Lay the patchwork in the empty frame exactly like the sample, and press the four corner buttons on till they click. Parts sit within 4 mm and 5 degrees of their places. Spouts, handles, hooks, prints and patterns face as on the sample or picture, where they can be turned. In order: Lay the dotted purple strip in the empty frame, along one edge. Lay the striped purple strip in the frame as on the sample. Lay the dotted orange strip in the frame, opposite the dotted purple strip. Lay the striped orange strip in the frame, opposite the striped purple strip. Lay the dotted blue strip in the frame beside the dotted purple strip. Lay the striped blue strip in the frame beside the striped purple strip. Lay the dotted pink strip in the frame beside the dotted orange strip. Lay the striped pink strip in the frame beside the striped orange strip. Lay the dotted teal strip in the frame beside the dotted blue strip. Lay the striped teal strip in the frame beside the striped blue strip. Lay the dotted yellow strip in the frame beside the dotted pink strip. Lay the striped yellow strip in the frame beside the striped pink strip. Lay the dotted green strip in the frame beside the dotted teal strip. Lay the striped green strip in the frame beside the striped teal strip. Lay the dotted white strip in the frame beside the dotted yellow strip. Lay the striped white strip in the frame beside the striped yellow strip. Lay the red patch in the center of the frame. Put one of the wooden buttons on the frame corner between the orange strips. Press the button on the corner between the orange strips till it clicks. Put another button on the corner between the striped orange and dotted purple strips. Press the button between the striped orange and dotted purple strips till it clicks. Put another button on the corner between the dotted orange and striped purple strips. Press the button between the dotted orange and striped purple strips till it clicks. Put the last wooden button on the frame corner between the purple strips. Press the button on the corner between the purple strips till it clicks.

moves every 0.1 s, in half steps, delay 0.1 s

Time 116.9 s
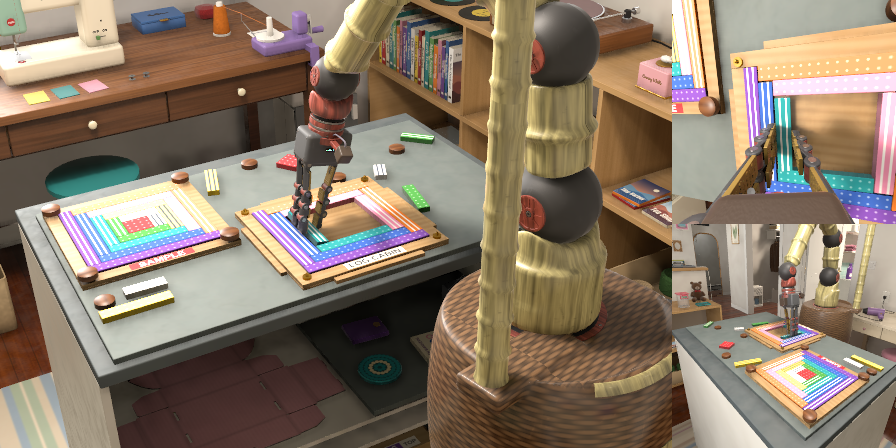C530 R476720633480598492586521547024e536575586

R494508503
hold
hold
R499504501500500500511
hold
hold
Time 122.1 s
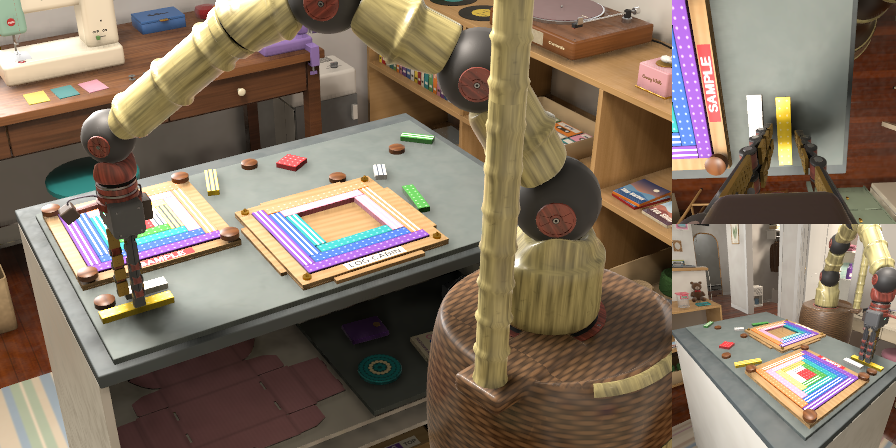C530 R406719575500600500548500412035e491592562

R503520503
hold
hold
hold
hold
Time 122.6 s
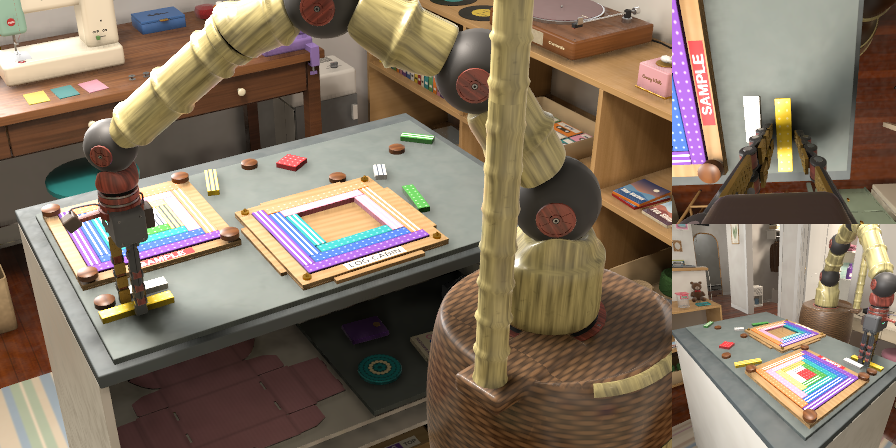C530 R406722575500600500548500412035e490594562

R500502503500502500484
hold
hold
hold
hold
hold
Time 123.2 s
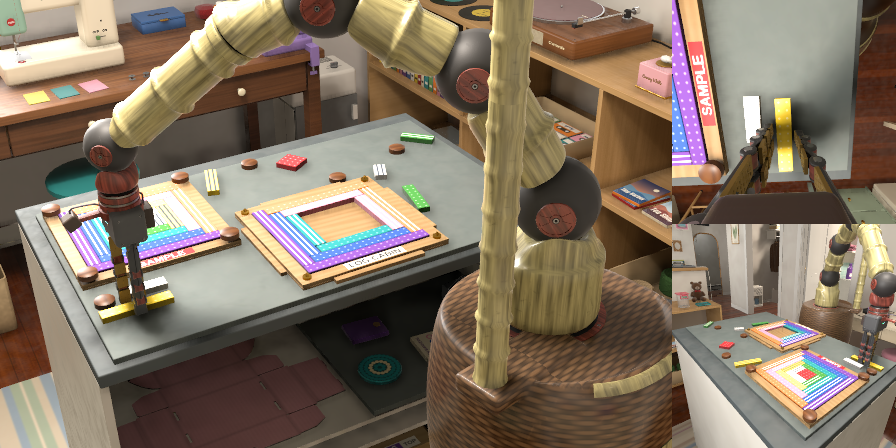C530 R406722575500600500547500412031e490594562

hold
hold
hold
R500504503500500500493
R500500503500500500504
R503482506
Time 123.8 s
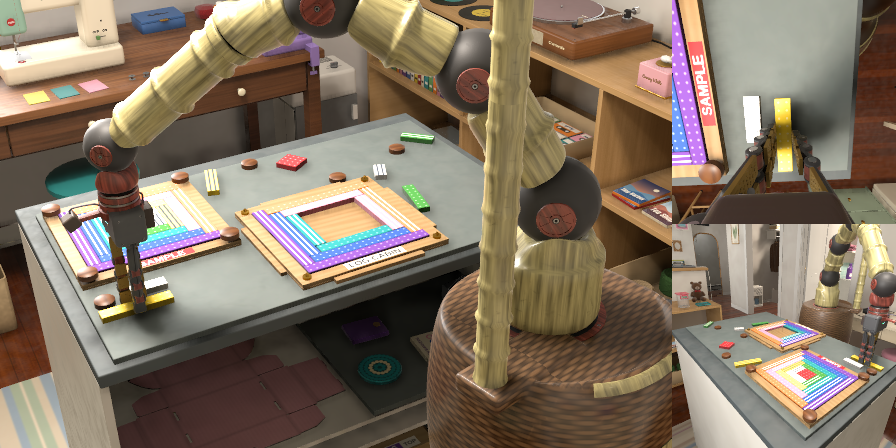C530 R406722575500600500547500412024e490594562

R508462511
R525452526
R542458540503500500500
R558470558506498500500
R571482571
